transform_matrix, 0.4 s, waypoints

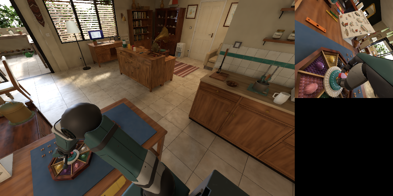R 579 255 937, 18 -18 -97, 71 70 0, 7, tips 16 32 124, 15 63 125, 7 45 63. Base. Camera 2 113 1650, 57 -55 -61, -70 -72 0
matrix: -0.681 0.710 0.180 0.579 0.686 0.705 -0.181 0.255 -0.255 0.000 -0.967 0.937; gripper: 0.007; thumb: 0.016 0.032 0.124; index: 0.015 0.063 0.125; middle: 0.007 0.045 0.063
base: 0.000 0.000 0.000

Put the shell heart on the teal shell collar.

matrix: -0.681 0.710 0.180 0.580 0.686 0.705 -0.181 0.255 -0.255 0.000 -0.967 0.932; gripper: 0.000; thumb: 0.016 0.038 0.123; index: 0.016 0.057 0.123
